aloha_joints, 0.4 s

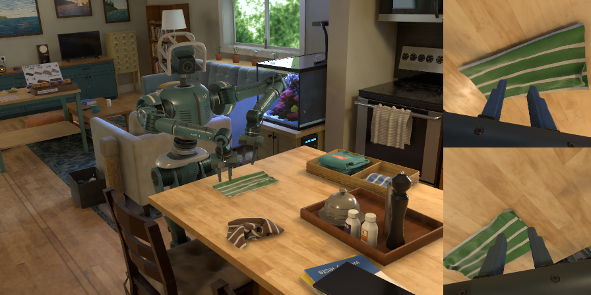R joints 99 24 -109 67 118 -84 -111, 532 -129 93, -22 14 -97, -51 -86 -1, 32. L joints 110 33 -117 107 102 -51 27, 456 60 98, 13 -31 -94, 67 72 -15, 32. Torso joints 459. Base. Camera 1942 -1122 843, -77 54 -33, 59 81 -5
[1.926, 0.574, -2.040, 1.875, 1.780, -0.888, 0.469, 0.29, 1.728, 0.414, -1.896, 1.167, 2.062, -1.467, -1.934, 0.29, 0.459, 0.000, 0.000, 0.000]

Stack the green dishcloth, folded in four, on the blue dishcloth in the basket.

[1.970, 0.389, -2.076, 1.889, 1.666, -0.905, 0.927, 0.29, 1.712, 0.413, -1.880, 1.213, 2.005, -1.443, -2.053, 0.29, 0.459, 0.000, 0.000, 0.000]
